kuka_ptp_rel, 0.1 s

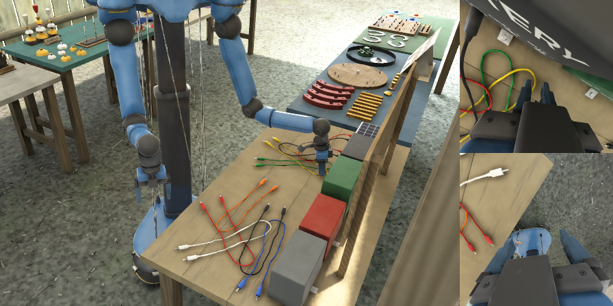R joints -6 20 94 0 -114 6, 543 -171 132, 0 0 -100, 0 -100 0, 94. L joints 45 17 81 -4 -88 22, 421 574 33, 7 16 -98, 92 -40 0, 22. Torso joints 773. Base. Camera 1644 -225 1079, -79 24 -57, 27 96 4

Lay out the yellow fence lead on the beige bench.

R: PTP_REL {A1 0.01, A2 0.02, A3 -0.05, A4 0.01, A5 0.02, A6 -0.01}
L: PTP_REL {A1 -0.13, A2 0.13, A3 -1.30, A4 -0.14, A5 0.92, A6 0.29}
L: GRIP(0.3)
